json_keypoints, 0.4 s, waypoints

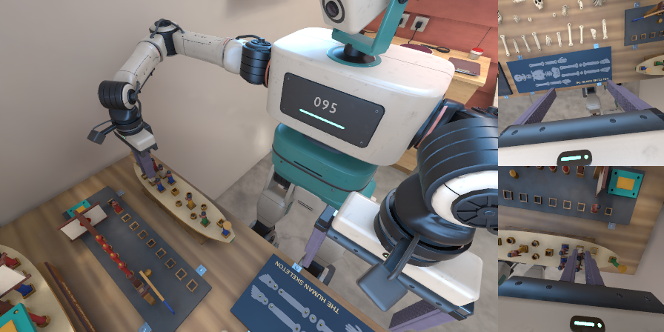R 371 -400 107, 0 -3 -100, -1 -100 3, 18. L 371 189 266, 0 0 -100, 0 -100 0, 128. Base. Camera 560 134 644, -55 -42 -72, -63 78 3
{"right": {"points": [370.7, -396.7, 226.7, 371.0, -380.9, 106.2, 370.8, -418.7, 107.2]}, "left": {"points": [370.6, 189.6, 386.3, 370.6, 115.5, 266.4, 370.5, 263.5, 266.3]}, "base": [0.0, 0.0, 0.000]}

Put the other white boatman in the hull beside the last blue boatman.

{"right": {"points": [370.1, -396.7, 223.0, 370.3, -389.9, 102.8, 370.2, -409.9, 103.3]}, "left": {"points": [370.6, 189.0, 386.8, 370.6, 115.0, 266.8, 370.5, 263.0, 266.7]}, "base": [0.3, -0.1, -0.001]}
